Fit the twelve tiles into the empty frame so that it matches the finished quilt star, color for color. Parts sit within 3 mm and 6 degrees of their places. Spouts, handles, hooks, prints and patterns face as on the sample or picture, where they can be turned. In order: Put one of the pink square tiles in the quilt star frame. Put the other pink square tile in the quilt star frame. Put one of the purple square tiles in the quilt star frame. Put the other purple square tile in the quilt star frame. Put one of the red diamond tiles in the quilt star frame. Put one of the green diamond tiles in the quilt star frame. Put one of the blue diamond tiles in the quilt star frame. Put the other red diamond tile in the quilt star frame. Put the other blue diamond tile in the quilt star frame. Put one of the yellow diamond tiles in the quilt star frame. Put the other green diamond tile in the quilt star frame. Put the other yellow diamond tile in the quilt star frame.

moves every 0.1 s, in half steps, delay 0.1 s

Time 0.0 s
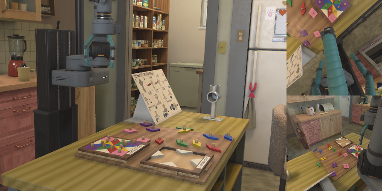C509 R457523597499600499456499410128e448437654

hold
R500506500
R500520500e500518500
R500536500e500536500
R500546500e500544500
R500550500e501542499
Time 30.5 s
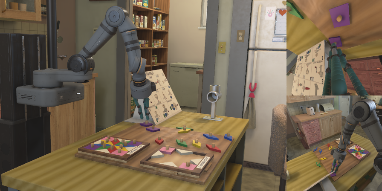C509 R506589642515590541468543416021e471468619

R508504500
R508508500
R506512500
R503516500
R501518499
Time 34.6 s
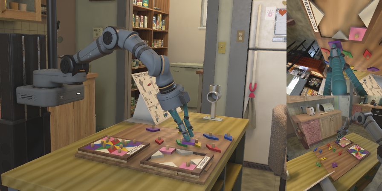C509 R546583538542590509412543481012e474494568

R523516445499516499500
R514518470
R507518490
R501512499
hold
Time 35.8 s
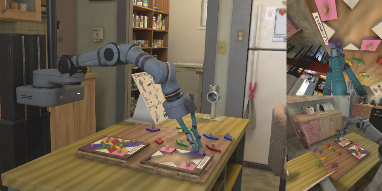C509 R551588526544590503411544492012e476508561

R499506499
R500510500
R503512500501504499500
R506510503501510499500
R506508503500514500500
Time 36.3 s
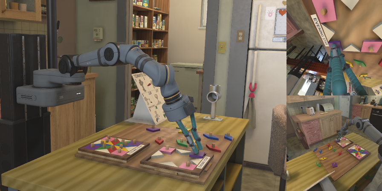C509 R551591526545589502411545494012e476508562

R506506503499512501500
R504506501499508501500
R503506500500504500500
hold
hold
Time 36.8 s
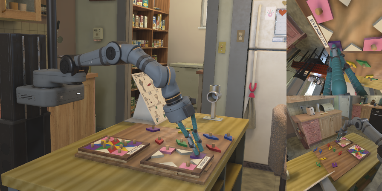C509 R552592526545589498411545501012e477507564

hold
R500500500500502500510
R500500500500502500509
hold
hold
R501488501
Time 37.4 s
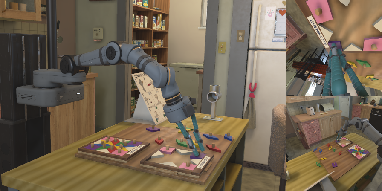C509 R552592526545589498411545502021e477507564

R501464501
R491450522501502501500
R474456558502506504500
R467470589502508507500
R461484603502510510500
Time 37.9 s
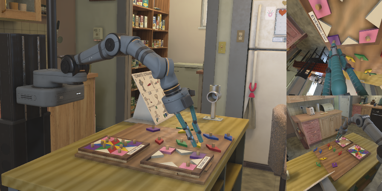C509 R550584531544590498410544504021e476496569

R459494603503512511500
R457500602503512511500
R457502602503510511500e492458580
R459504603503510511500e490464581
R457506605503512511500
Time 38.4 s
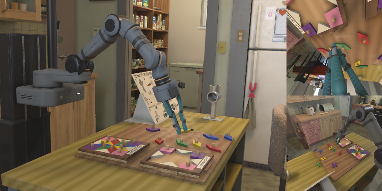C509 R539581559537593496408537514021e473479591

R457506602502512510500
R457508602502512510500
R459510603502512510500
R459510603502512510500
R458512601502510510500
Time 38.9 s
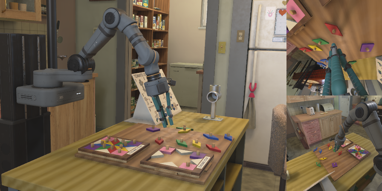C509 R528583588530595494408530525021e470471612

R458512598502510510500
R460514593502512510500
R466514583500510508500
R473514568499508507500
R479514549500506506500
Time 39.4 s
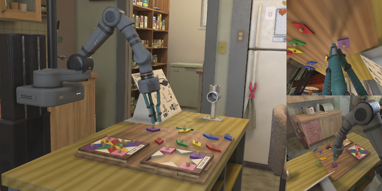C509 R518586614522597493409524534021e466468631

R486512530502504504500
R494510516
R497504506
hold
hold
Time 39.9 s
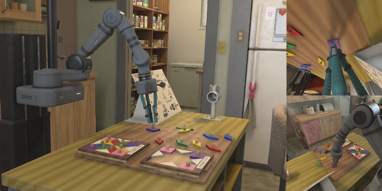C509 R515589621519598492410521537021e466469636

hold
hold
R504502498
R508504497
R507508495
R503512497
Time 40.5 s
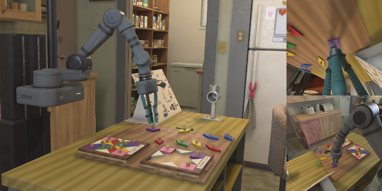C509 R515589621519598492410521537021e467469636

R501516499
R501516501
R500514500
R500510500
R500506500
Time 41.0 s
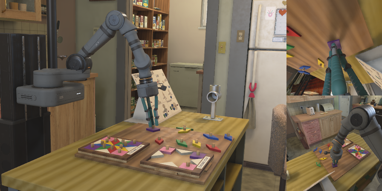C509 R516593621519598492410521537021e470472635

hold
hold
R500500500500502500479
hold
R500500500500500500500
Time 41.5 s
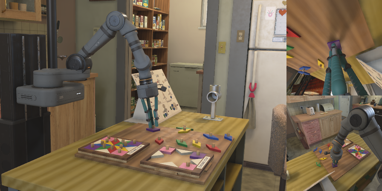C509 R516594621519598492410521538018e470472635

hold
hold
hold
R499496499
R500480494
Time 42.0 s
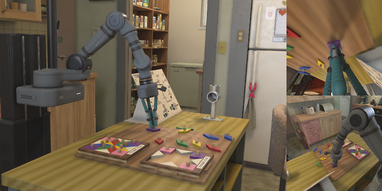C509 R516594621519598492410521538012e470472635

R501464482500498500500
R500460450500496500500
R498468419500494500500
R499478401501494501500
R500484397503492500500
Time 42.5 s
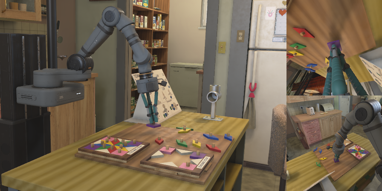C509 R515585608519598492409521535012e466468629

R500488397501492499500
R498490397499492499500
R498492397499492499500
R500494397500494500500
R499496395500494500500
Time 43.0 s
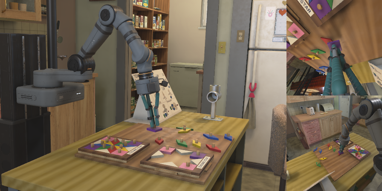C509 R515582579520598494406521528012e465468609

R499498395499492499500
R498498397500492497500
R499498395499492499500
R499500395499492499500
R499502395499494499500
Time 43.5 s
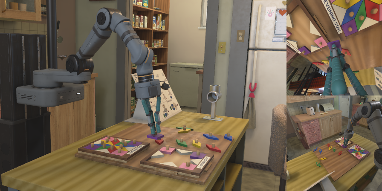C509 R514582551520598496404520521012e465473588

R499504395500494497500
R499504398500492500500
R498506402499492499500
R498510411499494499500
R500512426500496497500
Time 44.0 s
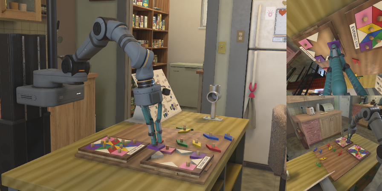C509 R513583523520598497403520515012e465484568

R501516446499496499500
R502518469
R501518490499500499500
R501512499
R500504500
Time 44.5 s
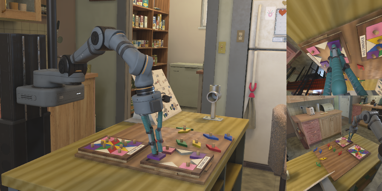C509 R513588513520598497403521512012e464493558

hold
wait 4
R500502500
R499504501500502500500
R499506501
R499508501
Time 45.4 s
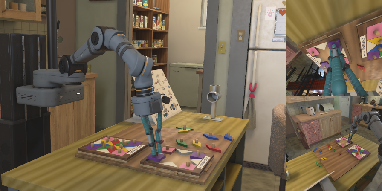C509 R513589513521598497403521513012e464493558

R497510500500498500500
R496510499500490500500
R493508496500486500500
R496508496500488500500
R497508497500490500500
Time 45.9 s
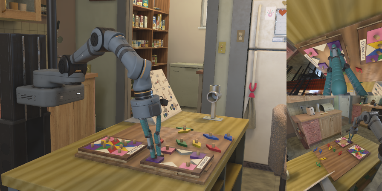C509 R512591513521598499402521507012e464494557

hold
hold
R499500501
hold
R500500500
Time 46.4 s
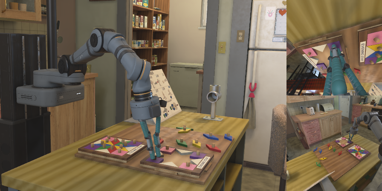C509 R512592513521598499402521503012e464495556

R500500500500500500510
R500500500500500500509
hold
hold
R500496500
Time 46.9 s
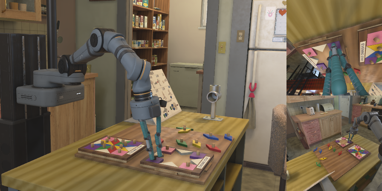C509 R512592513521598499402521503021e464495556

R502480504
R502464515
R506464549500498500500
R510474580
R514486600500496500500
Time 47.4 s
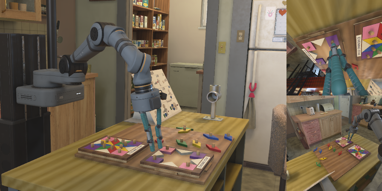C509 R513585520521598499402521503021e463489560

R514494603
R512500601501496501500
R511502603
R512504604501496501500
R514506603
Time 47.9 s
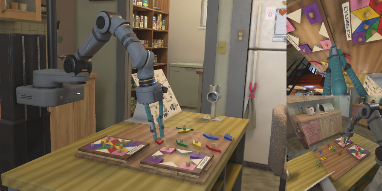C509 R516584548522598500402522500021e466478579

R512508596500498503500
R512510587500496503500
R508510573
R506512558
R504512537
